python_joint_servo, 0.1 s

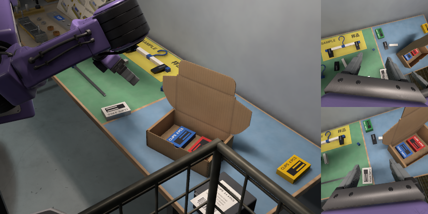R joints 117 17 64 128 38 81 86, 423 11 1000, 59 10 -80, 17 -99 0, 84. L joints 87 59 111 123 41 104 18, 512 179 1125, 52 -11 -85, -20 -98 0, 68. Torso joints 787. Base. Camera 149 -969 1632, 29 74 -60, 93 -36 1
right.servo_j([2.048, 0.305, 1.118, 2.232, 0.671, 1.412, 1.506])
right.gripper.move(0.084)
left.servo_j([1.525, 1.024, 1.931, 2.148, 0.716, 1.823, 0.316])
left.gripper.move(0.068)
torso.move(0.787)
base.move(0.000, 0.000, 0.000)

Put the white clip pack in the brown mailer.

right.servo_j([1.921, 0.126, 1.101, 2.135, 0.640, 1.465, 1.620])
left.servo_j([1.524, 1.025, 1.932, 2.148, 0.717, 1.821, 0.316])
